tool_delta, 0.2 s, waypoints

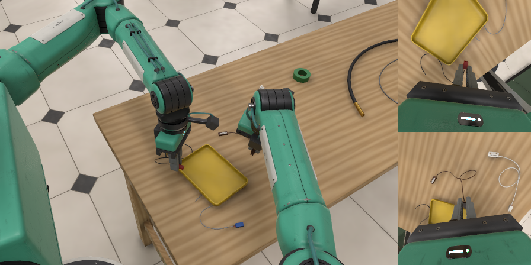R 155 704 580, -1 96 27, 89 13 -43, 9. L -49 715 532, 2 99 -14, -32 -13 -94, 9. Camera 789, 1 75 67, 100 -1 0

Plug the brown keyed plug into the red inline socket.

R502494487509515506491 L503494489489504501491
